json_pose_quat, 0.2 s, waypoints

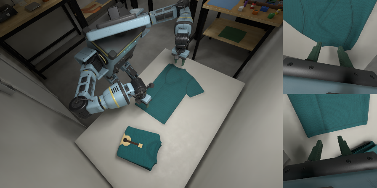R 469 -235 935, 4 0 -100, 100 -1 4, 44. L 483 186 937, 5 0 -100, -100 1 -5, 47. Base. Camera 773 -484 1726, -40 32 -86, 78 61 -13
{"right": {"position": [0.469, -0.235, 0.935], "rotation": [0.014, 0.709, 0.705, 0.015], "gripper": 0.044}, "left": {"position": [0.483, 0.186, 0.937], "rotation": [0.019, -0.704, 0.709, -0.016], "gripper": 0.047}, "base": [0.000, 0.000, 0.000]}

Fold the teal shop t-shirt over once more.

{"right": {"position": [0.505, -0.233, 0.925], "rotation": [0.023, 0.709, 0.705, 0.026], "gripper": 0.040}, "left": {"position": [0.537, 0.165, 0.937], "rotation": [0.029, -0.704, 0.709, -0.026], "gripper": 0.043}, "base": [0.000, -0.001, 0.000]}
